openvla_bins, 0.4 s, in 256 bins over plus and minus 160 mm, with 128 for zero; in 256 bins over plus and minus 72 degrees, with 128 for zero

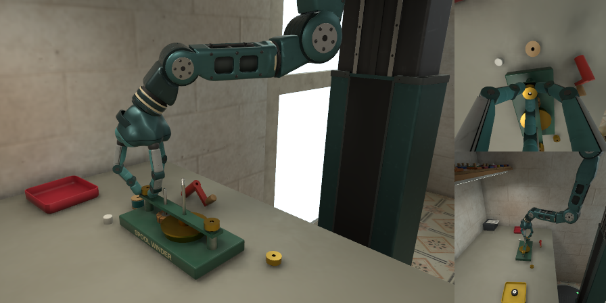R -154 69 657, 0 95 31, 99 -4 12, 21, tips 0 -19 152, 16 9 152, -16 9 153. Base. Camera 340, 0 -95 -31

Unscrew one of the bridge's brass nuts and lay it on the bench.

128 128 128 128 180 145 9 128 135 124 118 123 123 138 122 122 128 128 128
